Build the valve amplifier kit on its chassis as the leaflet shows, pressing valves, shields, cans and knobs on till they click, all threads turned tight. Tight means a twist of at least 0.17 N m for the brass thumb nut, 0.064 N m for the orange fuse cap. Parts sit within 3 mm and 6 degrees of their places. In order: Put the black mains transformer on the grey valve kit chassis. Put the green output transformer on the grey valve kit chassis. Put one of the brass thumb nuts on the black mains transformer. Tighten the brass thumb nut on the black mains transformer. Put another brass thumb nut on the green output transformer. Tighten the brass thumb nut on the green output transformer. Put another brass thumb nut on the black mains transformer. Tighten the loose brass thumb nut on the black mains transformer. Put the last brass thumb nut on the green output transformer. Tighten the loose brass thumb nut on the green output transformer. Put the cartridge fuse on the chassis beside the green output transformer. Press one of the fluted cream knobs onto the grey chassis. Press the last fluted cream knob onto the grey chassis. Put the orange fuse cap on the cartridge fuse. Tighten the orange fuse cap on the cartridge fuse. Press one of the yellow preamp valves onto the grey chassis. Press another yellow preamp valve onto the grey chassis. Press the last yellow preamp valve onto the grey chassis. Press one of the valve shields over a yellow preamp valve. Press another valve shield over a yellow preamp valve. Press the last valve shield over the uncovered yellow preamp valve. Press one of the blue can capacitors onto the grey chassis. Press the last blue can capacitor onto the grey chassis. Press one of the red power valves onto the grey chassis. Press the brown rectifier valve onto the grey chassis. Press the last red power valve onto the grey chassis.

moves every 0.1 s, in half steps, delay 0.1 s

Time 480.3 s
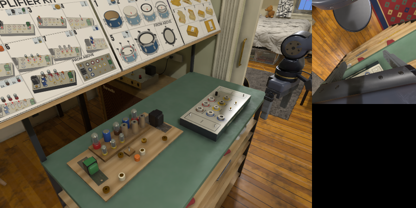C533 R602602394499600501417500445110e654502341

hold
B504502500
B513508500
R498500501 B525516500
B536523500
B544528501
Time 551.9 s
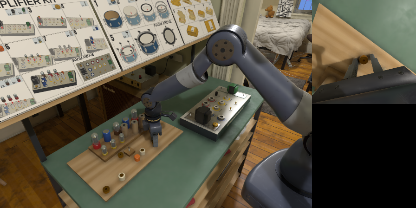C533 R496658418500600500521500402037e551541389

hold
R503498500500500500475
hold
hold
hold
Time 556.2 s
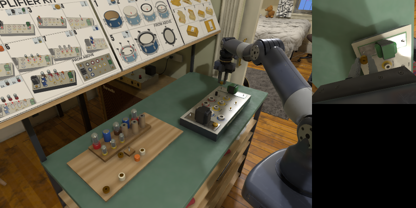C533 R599638522500600499575500434022e608564440

hold
hold
R499498498
hold
hold
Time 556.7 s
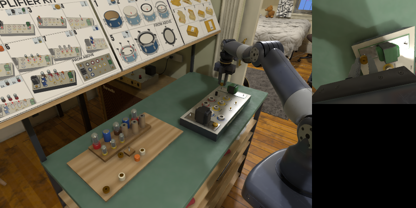C533 R599640523500600500575500434022e608565440

R499500496
R499502496
R499504496
R500508497
R500510497
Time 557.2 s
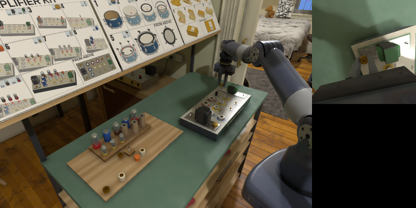C533 R599641523500600500575500434022e608565440

R502510499
R500510500
R500510500
R500510497
R497516497
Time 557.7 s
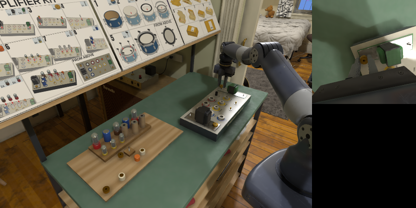C533 R599643523500600500575500434022e608567441

R499512498
R500498497
R499498498
hold
hold
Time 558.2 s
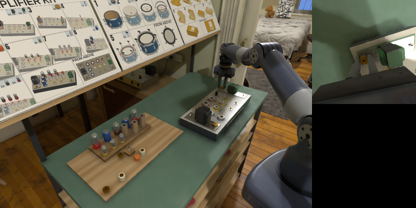C533 R599645523500600500575500434022e608567441

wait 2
R496498498500548500500
R496500498500596500500
R496500498500616500500
R496500498499620498500
R496500498499620498500
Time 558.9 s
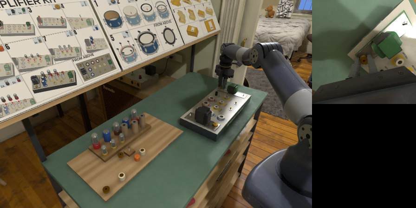C533 R599645523500600500529500404022e608567441

R497500500500620497500
R497500500502620499500
R497500500502618499500
R497500500500620500500
R497500500502618499500
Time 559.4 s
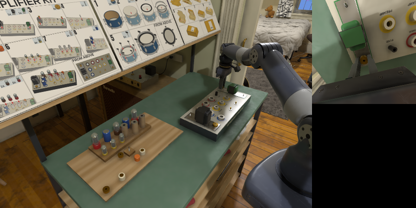C533 R599645523500600500428500431022e608567441

R497500500502620499500
R497500500502620499500
R497500500502618499500
R497500500502620499500
R497500500499618498500
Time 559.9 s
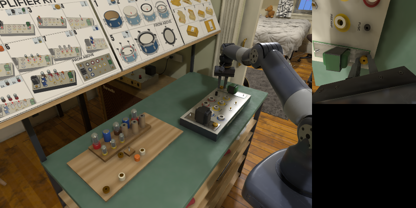C533 R599645523500600500406500533022e608567441

R497500500499618498500
R497500500502620499500
R497500500502620499500
R499500498500618497500
R499500498500618497500
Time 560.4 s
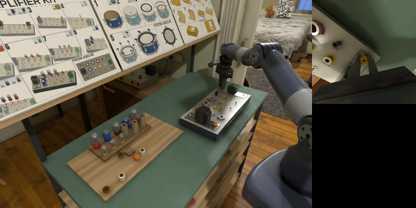C533 R599645523500600500486500599022e608567441

R499500498500620497500
R499500498500620500500
R499500498502618499500
R499500498500610497500
R499500498500570500500
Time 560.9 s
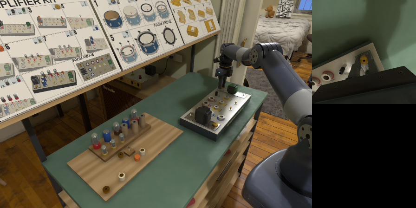C533 R599645523500600500582500557022e608567441

R497500497500526500500
hold
hold
R500498497
hold
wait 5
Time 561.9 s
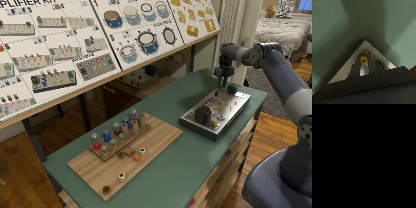C533 R599645523500600500595500530022e608567441

hold
R500498497500492500510
R499498498500454500508
R499498498501412502500
R499500498501392502500
R502498499500390500500
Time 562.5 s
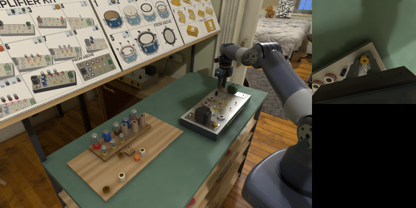C533 R599645523500600500574500567030e608567441

R500500497498386501500
R500498497500386503500
R502498499501386502500
R502496499501386502500
R499498498498388501500
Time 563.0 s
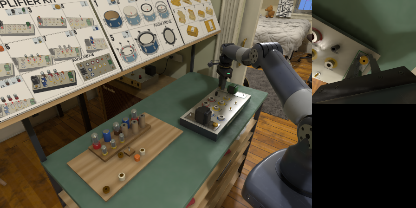C533 R599645523500600500478500598030e608567441

R500498497498388501500
R500500497501386502500
R502498499501388502500
R502498499500388500500
R500500497500388500500
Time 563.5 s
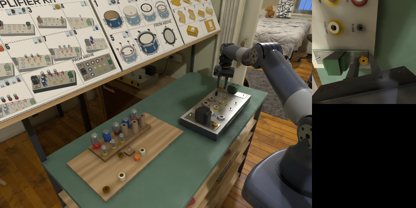C533 R599645523500600500404500529030e608567441

R499498498500388503500
R500496497500388503500
R502498499500388500500
R502498499500386500500
R500500497500386500500
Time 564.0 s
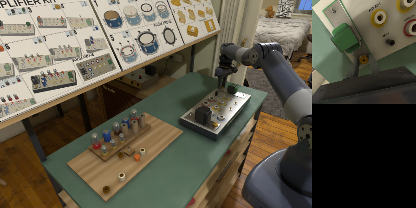C533 R599645523500600500427500432030e608567441

R500498497500386503500
R499496498500386503500
R502498499501386502500
R502498499501386502500
R500498497500386500500
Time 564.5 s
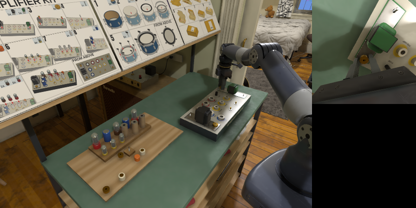C533 R599645523500600500524500403030e608567441

R500500497500388500500
R499498498501388502500
R502498499500388503500
R502498499500396503500
R500498497500436500500
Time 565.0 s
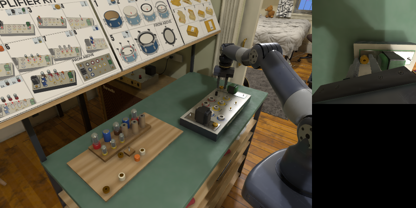C533 R599645523500600499596500472030e608567441

R500498497502476499500
hold
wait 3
R499498498
R497498497
hold
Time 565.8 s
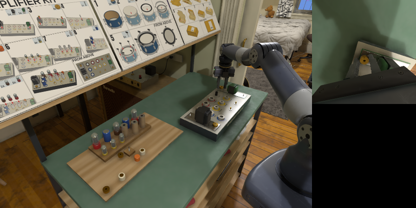C533 R599645523500600500600500491030e608567441

hold
hold
R500498497500548500482
R500498497500594500500
R500498497500612500500
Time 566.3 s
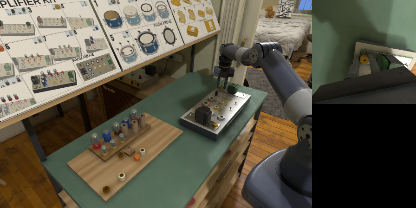C533 R599645522500600500595500468025e608567441

R496498498500612500500
R497498497500614500500
R497498497499614498500
R497498497499616498500
R497498497499612498500
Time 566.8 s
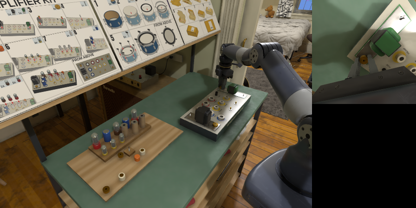C533 R599645523500600500519500402024e608567441

R497498497500612500500
R497498497500614500500
R497498497499612498500
R496498495499612498500
R496498495500614500500
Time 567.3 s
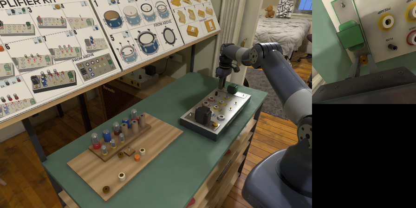C533 R599645523500600500419500442024e608567441

R496500495500616500500
R496500495500614500500
R496500495499612498500
R496500495499614498500
R496500495499614498500
